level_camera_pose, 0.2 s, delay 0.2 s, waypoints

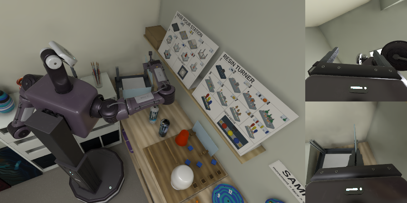R 50 889 1098, -11 61 78, 96 -13 24, 3. L -475 745 782, 0 -100 0, -63 0 -78, 110. Base. Camera 1174, 7 78 63, 100 -9 0
R512722524489561578596487524003 L381686445500400500437500422110 B500500500

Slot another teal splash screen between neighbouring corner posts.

R514728525489561578596487524000
